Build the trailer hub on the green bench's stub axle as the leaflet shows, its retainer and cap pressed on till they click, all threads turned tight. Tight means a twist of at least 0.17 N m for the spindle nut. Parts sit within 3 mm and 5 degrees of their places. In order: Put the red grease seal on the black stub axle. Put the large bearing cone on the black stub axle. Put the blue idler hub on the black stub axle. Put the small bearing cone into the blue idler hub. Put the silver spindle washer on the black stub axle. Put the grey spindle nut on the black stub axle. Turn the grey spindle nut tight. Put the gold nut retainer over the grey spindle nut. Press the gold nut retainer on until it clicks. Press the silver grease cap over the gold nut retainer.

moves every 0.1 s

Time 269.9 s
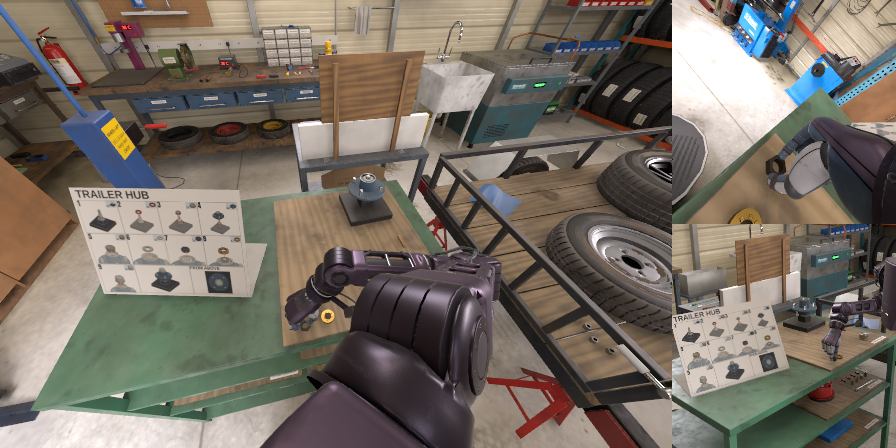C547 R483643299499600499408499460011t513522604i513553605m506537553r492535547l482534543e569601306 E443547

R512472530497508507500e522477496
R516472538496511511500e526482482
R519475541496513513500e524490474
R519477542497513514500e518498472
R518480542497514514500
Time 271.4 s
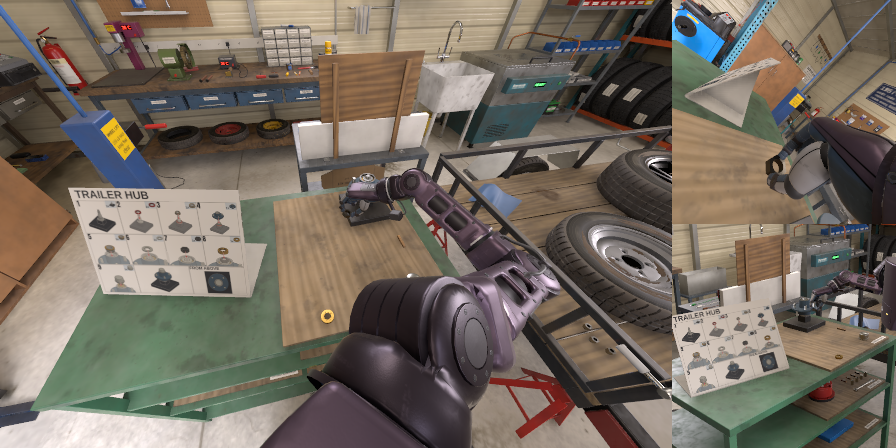C547 R511612367466593513413464535011t513522604i513553605m506537553r491535547l482535543e581592298 E443547

R515488545495516488500e491482531
R515490545494515487500
R515491545493514487500
R516493546493513486500
R517495547492513487500
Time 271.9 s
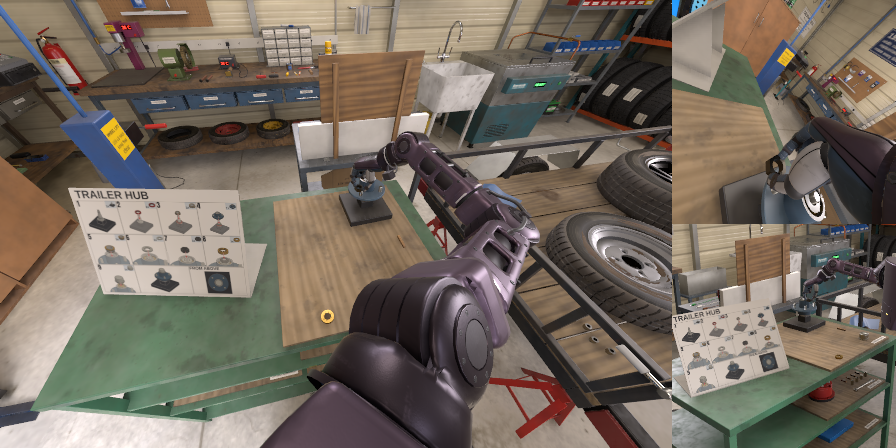C547 R519608387487599508418485556011t513522604i513553605m506537553r491535547l482535543e575580315 E443547

R517499548493512489500
R516502546494511491500
R513503536497507494500
R509503524t502512497i502486495r500501500
R505502511501501498500
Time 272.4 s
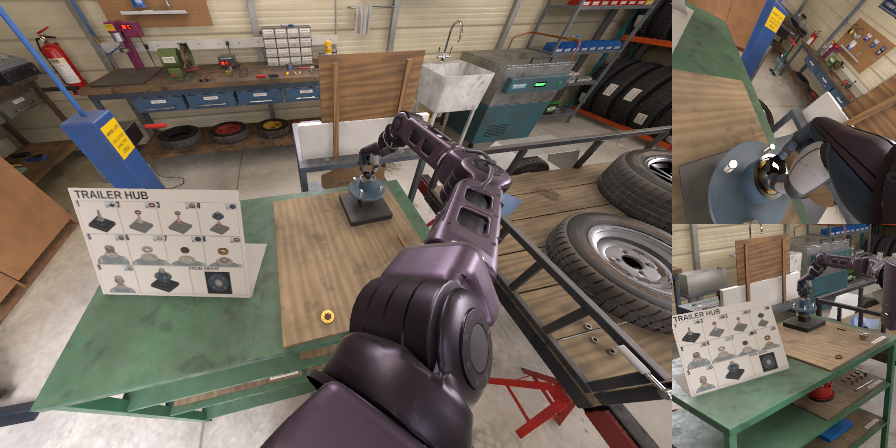C547 R527609408499600499427500568011t513522604i514553605m506537553r491536547l482535543e563565329 E443547

hold
hold
hold
hold
hold
R500499497
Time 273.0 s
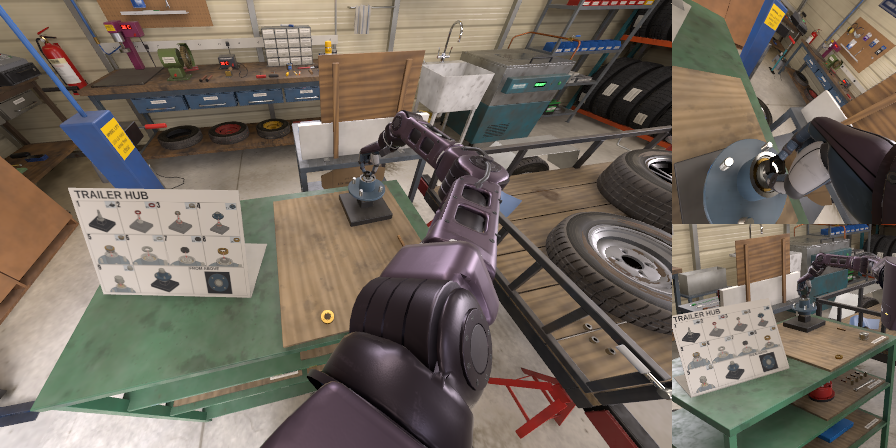C547 R527609409500600500427500568011t513521604i514553605m506537553r491536547l482535543e562564330 E443547

hold
hold
R499499498
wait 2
R501500499501500501500
R502501499501500502500
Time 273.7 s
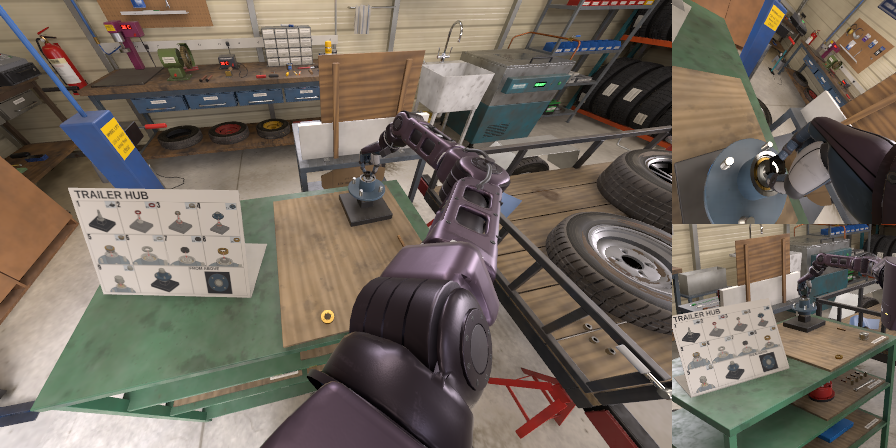C547 R528609408500600500427500568011t513521604i514553605m506537553r491536547l482535543e562565329 E443547

R501503499
R500504498500500501500
R499503498
R499503498
hold
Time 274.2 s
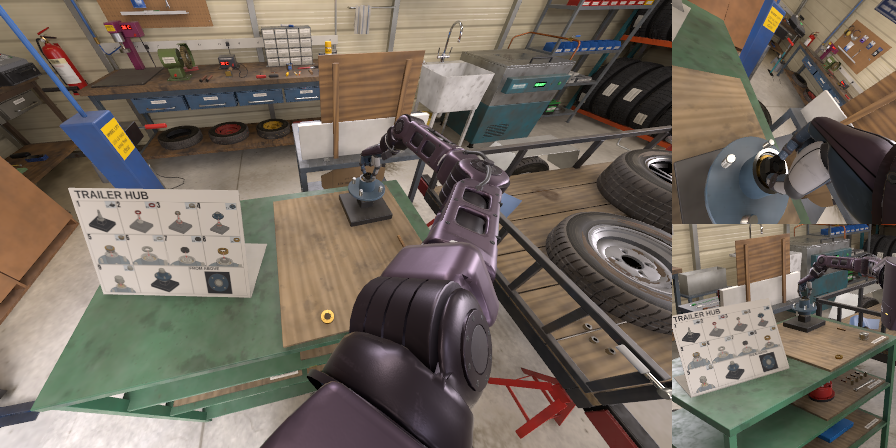C547 R528611409498600501427498568012t513521604i514553605m506537553r491536547l482535543e562566329 E443547

R499499498
hold
hold
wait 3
R499500498500502500500
R499500498500510500500
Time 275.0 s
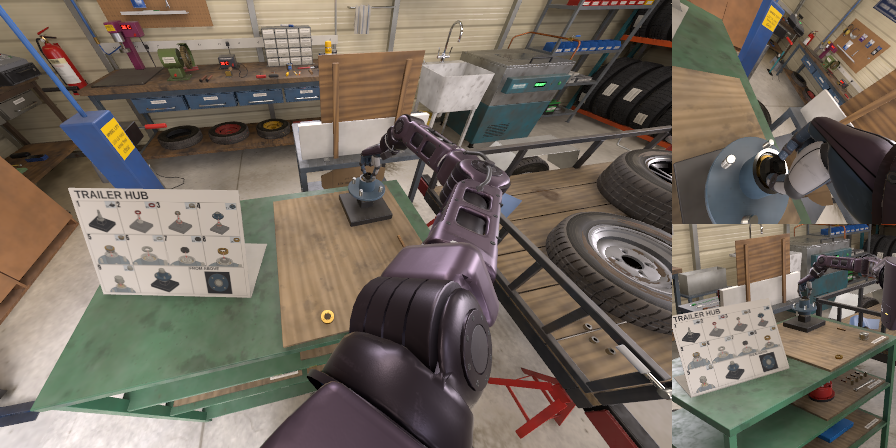C547 R528611408498600501429498570012t513521604i514553605m506537553r491536547l482535543e563566329 E443547

R500500498500520500500
R500500498500533500500
R500500498500543500500
R500499499501546500500e502504498
R500499499501543500500t502510498i501490497
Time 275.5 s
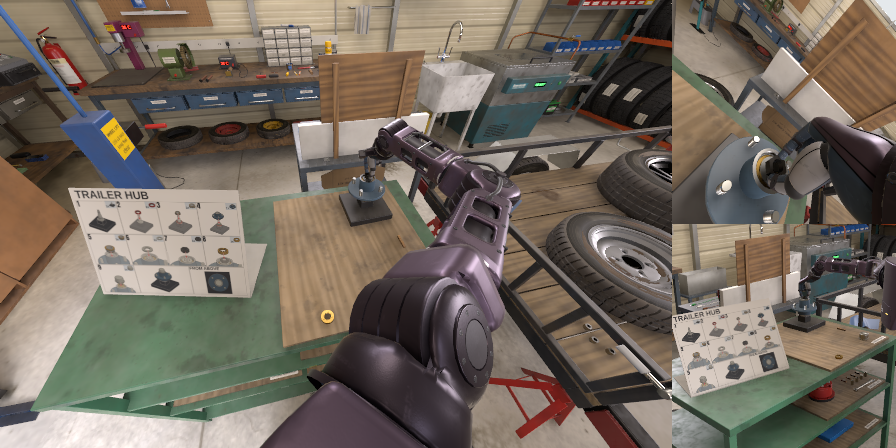C547 R528611408499600501477498597011t512521604i514553605m506537553r491536547l482535543e567569326 E443547

R500499499501528500500t500503499i500497499
Rt500499500i500501500
Rt500497500i500503500
Rt500496500i500505500
Rt501494500i500508500m500499504r500498502l500499501
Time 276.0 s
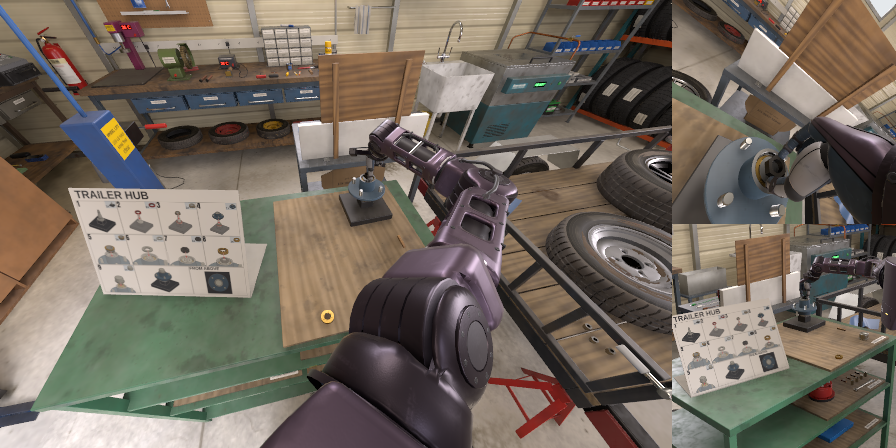C547 R529611408499600502502498600017t512517604i514557605m506537553r491536547l482535543e566569326 E443547

Rt501497500m500500505r500499503l500498504
Ri499505500m500500505r500498506l500499504
R500500497m500500505
R505502490500499500500m500500504r500500502
R510503482500498500500r500500502l500500501
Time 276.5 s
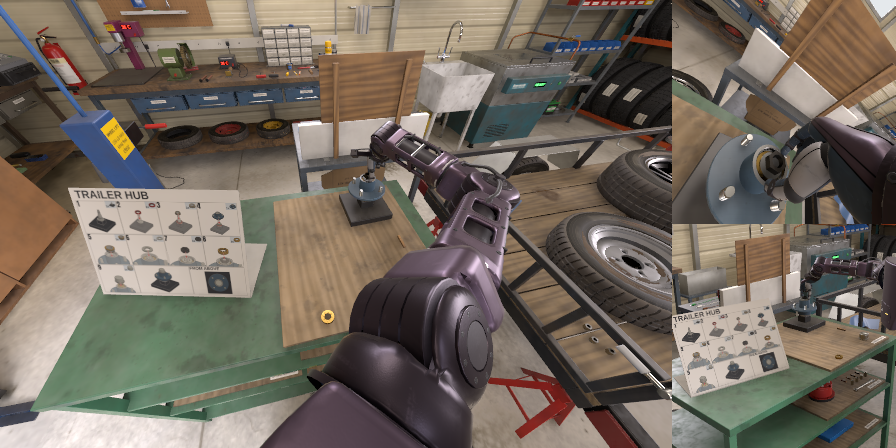C547 R530612406499600502501498600023t513515604i513563605m506537561r492534553l482533547e567570325 E443547

R509502479500498500500m500500502l500500501
R504501480500497500500l500500501
R497500484500497500500r500500502l501500501
R491499487500497500500i501496500r500500501l501500501
R486499492500497500500i502495500
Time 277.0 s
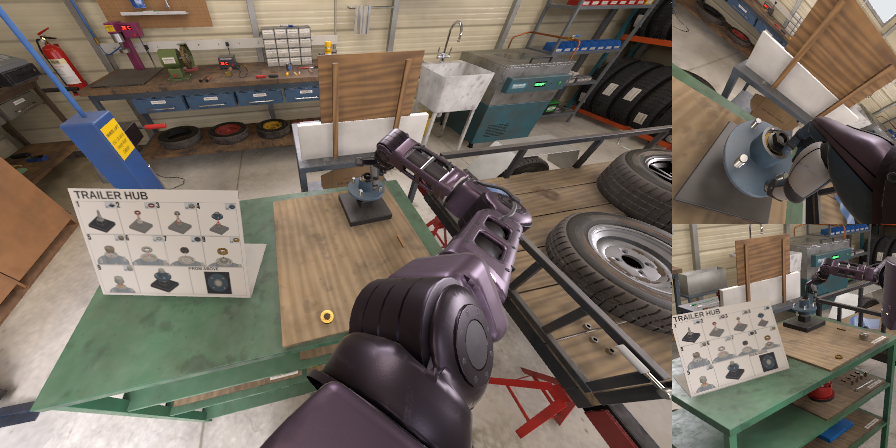C547 R531612399499600503497497600024t513515604i511565605m506537562r492534555l482533549e572576319 E443547

R483499497499496500500l500500501
R483500505499496500500i502499501
R487501511500497500500i501502501
R495501515500497500500i500505501
R502500515500497500500i499505501
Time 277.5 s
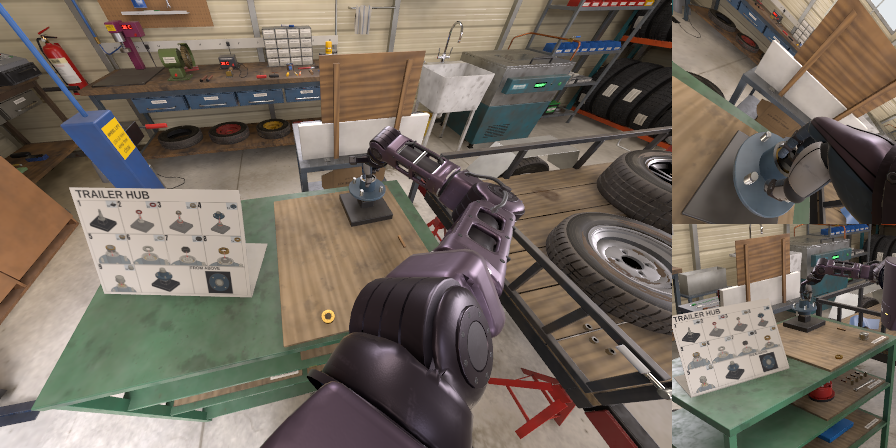C547 R526612402498600502490498600020t513515604i515557605m506537562r492534555l482533550e570574323 E443547

R509500512500497500500i499507501
R514500508500498500500i498508501e501496500
R519501501500498499500i498507500
R518500495500498499500
R512499488500498500500i498497499
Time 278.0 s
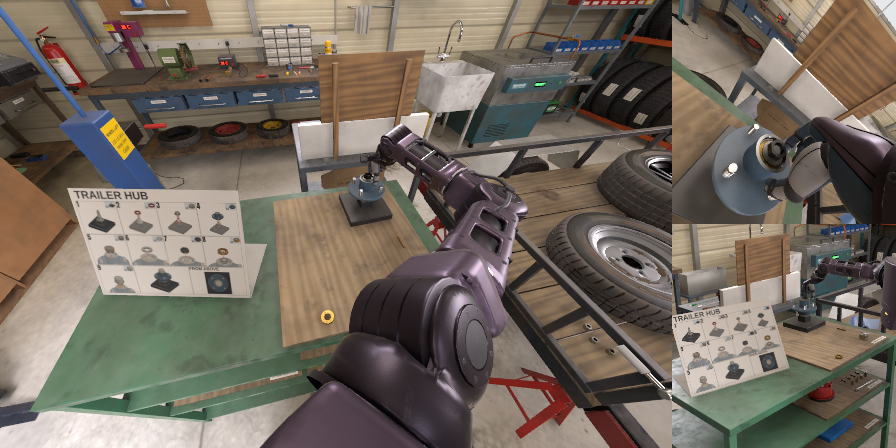C547 R532613404499600502486498599025t513515604i513568606m506537562r492534555l482533550e570573321 E443547

R504498484501497500500i498495499
R497499484500497500500i499496499
R492500487500497500500i501494500
R487500492500497500500i502494500
R483500497500497500500
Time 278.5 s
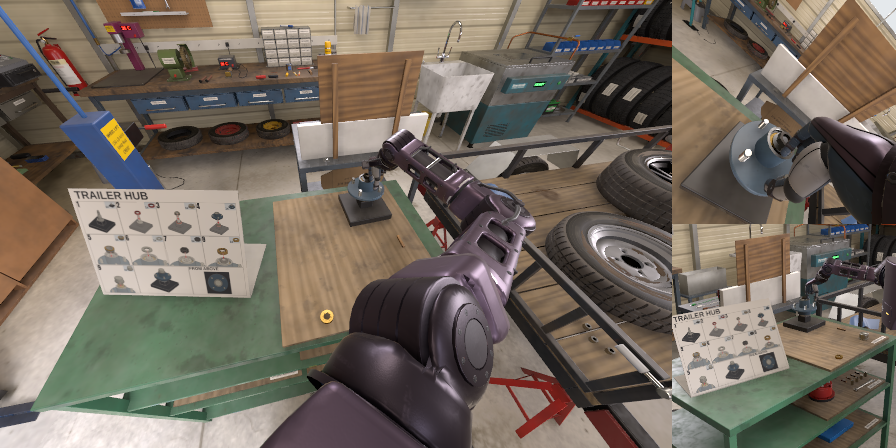C547 R530612398499600503481497598021t513515604i512561605m506537562r492534555l482533550e573577318 E443547

R483500505499497500500i501499500
R487501512499497500500i501502500
R495501516500497500500i500505501
R502500515500497500500i499506501
R509500512500497500500i498509501
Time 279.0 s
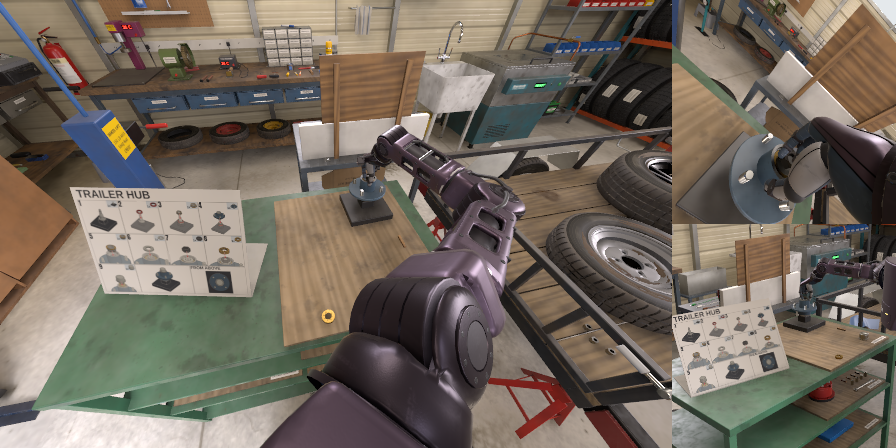C547 R527612403498600502475498597020t513515604i515557605m506537562r492534555l482533550e570573323 E443547

R515500509500497500500i498510501
R519500503i498507500
R518500495500498500500i498501500
R512499487501498499500i498497500
R504499484501497499500i499496500
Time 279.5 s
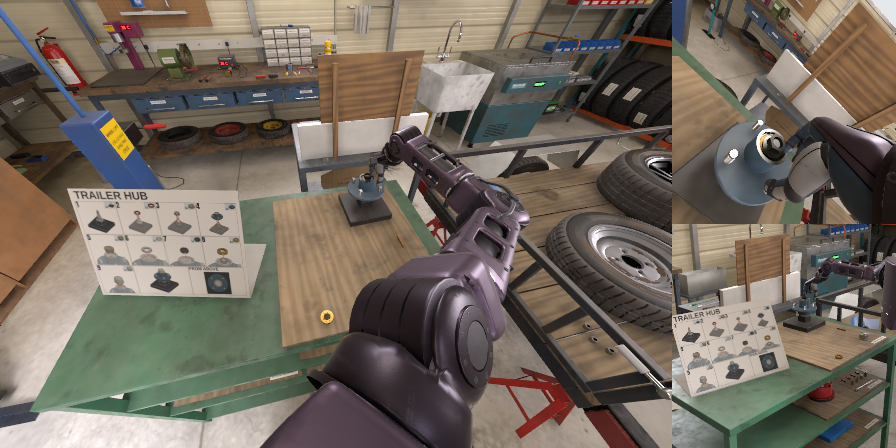C547 R534613402498600502471497596025t513515604i511569606m506537562r492534555l482533550e571576320 E443547

R497499485500497500500i501494500
R491499488500497500500i502495500e504500496
R486500493500497500500i502496499
R483500498499497500500
R484500505499497500500i501501500
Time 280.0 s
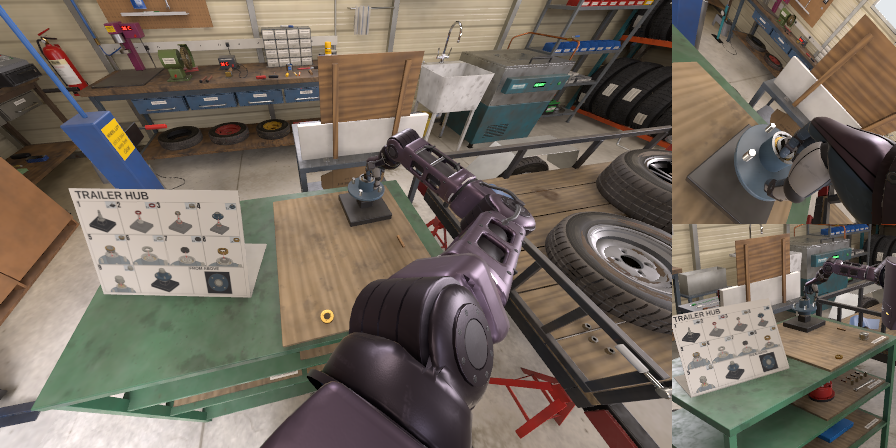C547 R529612399498600502466498594020t513515604i513558604m506537562r492534555l482533550e573577318 E443547

R487501511500497500500i500504501
R494501515500497500500
R501501516500497500500i499508501
R509501514500497500500i499510502
R516501510500498500500i498511501
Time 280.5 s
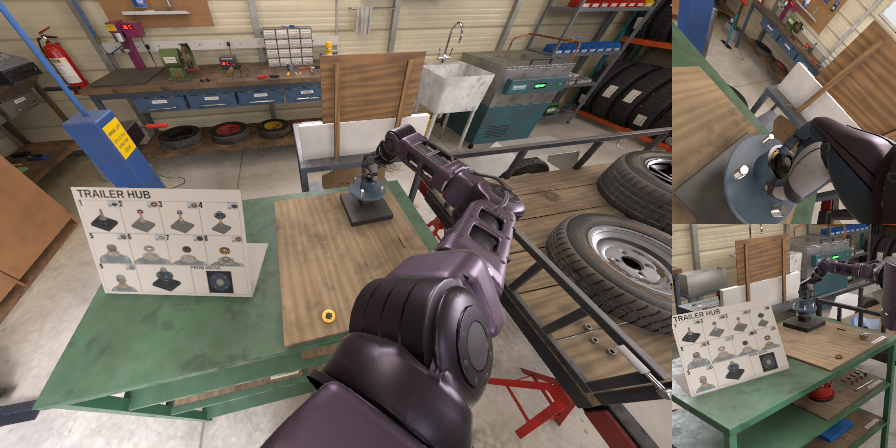C547 R529613405498600502460498592024t513515604i515566606m506537562r492534555l482533550e570573323 E443547

R520501503500498500500i498507501
R517500495500498500500i498500500
R510498488500498499500i498496500
R504498485500497499500i499496499
R497499485500497500500i500494499
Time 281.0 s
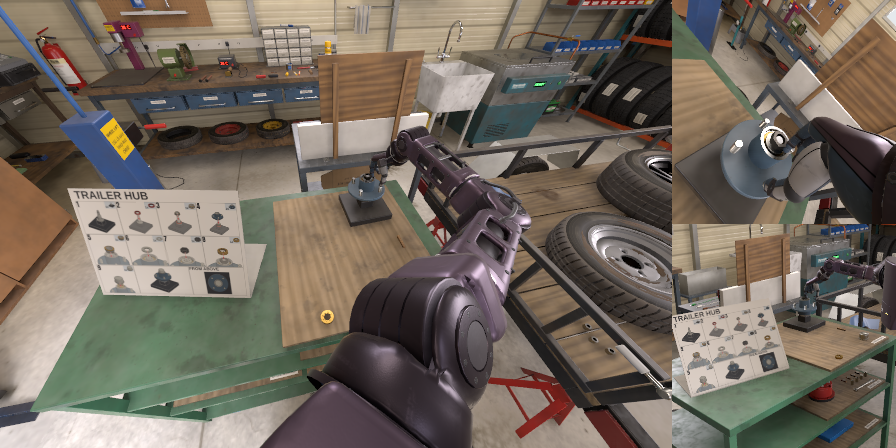C547 R535613401498600501456498590025t513515604i511569605m506537562r492534555l482533550e572576319 E443547

R492499487500497500500i501493500
R486499491500497500500i501494500
R482500498500496500500i501497500
R483501506500496500500
R488501512500497500500i501503500
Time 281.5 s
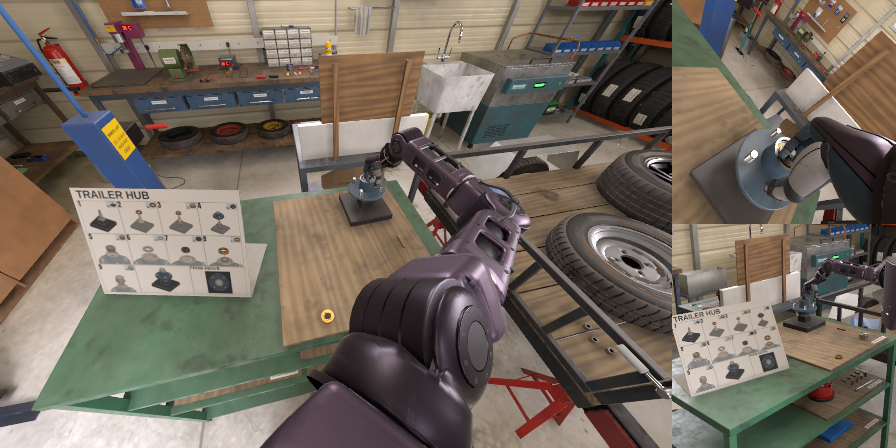C547 R529613400498600502451498587019t513515604i513556604m506537562r492534555l482533550e572577320 E443547

R496500514500497500500i500505501
R502500516i499509501
R509501515500498500500i498512502
R515501512500498500500i498513502e497492505
R520502505500498500500i497508500e502498499
